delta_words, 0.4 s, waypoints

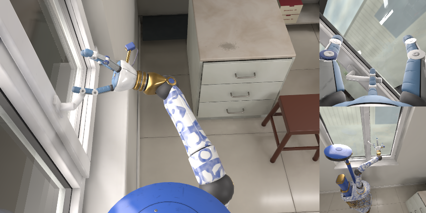R -236 689 604, -92 -40 0, -39 90 18, 136, tips 0 -82 147, 71 41 147, -56 32 152. Camera 2201, -3 83 56, 100 4 0

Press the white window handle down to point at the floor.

R left 13 down 33 near 37 tipnear 9 ccw 5 tipright 1 open 6t500500500m457534468
